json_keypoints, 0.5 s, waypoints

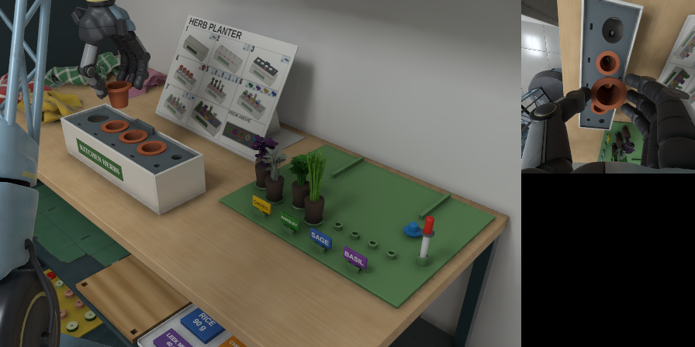R 799 294 216, 2 -3 -100, 94 -35 3, 59, tips 0 -41 176, 30 36 178, 0 42 178, -30 37 178. Base. Camera -190 -374 662, 81 27 -51, 31 -95 0
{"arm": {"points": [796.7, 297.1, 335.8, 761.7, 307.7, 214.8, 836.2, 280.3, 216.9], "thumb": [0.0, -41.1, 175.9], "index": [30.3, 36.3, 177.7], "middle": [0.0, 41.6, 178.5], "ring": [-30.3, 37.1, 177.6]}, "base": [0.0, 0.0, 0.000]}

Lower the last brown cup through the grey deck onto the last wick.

{"arm": {"points": [839.4, 390.1, 295.8, 812.4, 401.7, 175.0, 871.7, 374.1, 176.8], "thumb": [0.0, -38.7, 174.7], "index": [30.3, 36.8, 177.6], "middle": [0.0, 35.3, 177.7], "ring": [-30.3, 37.3, 177.6]}, "base": [0.1, 0.0, 0.000]}
